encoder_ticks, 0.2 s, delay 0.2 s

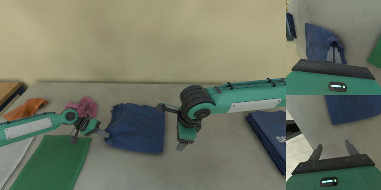R joints 89 44 -94 139 86 -87 16, 360 -141 1009, 0 1 -100, 99 -17 0, 78. L joints 52 62 -83 109 110 -46 -162, 451 194 839, -9 -71 -70, 7 70 -71, 3. Torso joints 683. Base. Head 0 46. Camera 135 1 1475, 70 0 -72, 0 -100 0
3059,2547,978,3633,3022,1057,2224,78,2636,2756,1101,3287,3297,1525,203,3,683,0,0,2048,2047,2569

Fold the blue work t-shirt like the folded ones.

3059,2547,978,3633,3022,1057,2224,78,2635,2759,1103,3286,3298,1523,199,18,683,0,0,2048,2047,2569
